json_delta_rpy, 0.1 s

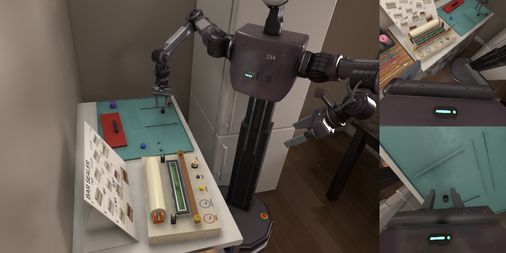R 102 -506 974, 0 0 -100, 35 -94 0, 39. L 468 217 1289, -2 -67 -74, -100 3 0, 110. Base. Camera 1319 244 1830, -75 -35 -57, -46 89 6

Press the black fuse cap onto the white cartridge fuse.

{"right": {"position": {"x": -17.0, "y": -8.5, "z": -5.7}}}
